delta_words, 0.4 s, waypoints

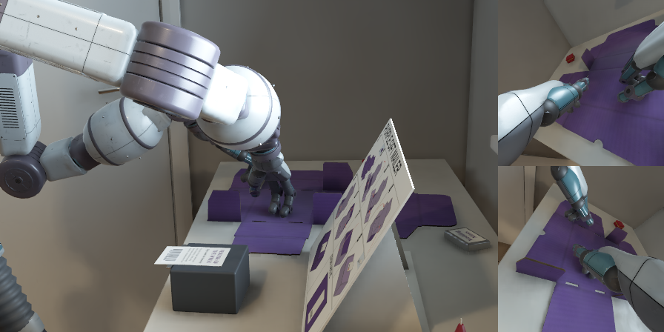R 24 534 1449, -5 99 -15, 44 16 88, 0, tips 83 118 98, 33 100 130, 7 104 135. L -61 509 1631, -2 100 -2, -83 -3 -56, 0, tips 83 -118 98, 33 -100 130, 7 -105 138. Base. Camera 543, -1 27 96, 100 4 0

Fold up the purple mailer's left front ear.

R left 5 down 23 near 4 tipnear 4 tipleft 3t500500500i500500500m501514509 L right 19 up 8 away 84 tipaway 0t500500500i500500500m500500500 B500500500
